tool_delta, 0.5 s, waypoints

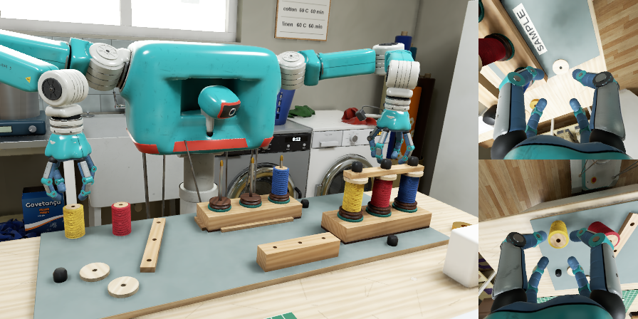R -334 308 752, 0 100 0, 86 0 -52, 50, tips 0 -32 123, 32 0 123, 0 32 123, -32 0 123. L 406 263 982, -1 100 1, -68 -1 74, 60, tips 0 37 123, 37 0 123, 0 -36 123, -37 0 123. Base. Camera 422, 1 28 96, 100 -5 0

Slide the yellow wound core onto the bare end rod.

R500500502500500499499t500499500i500500500m500500500r500500500 L491495503500500498499t500499500i500500500m500500500r500500500 B500500500
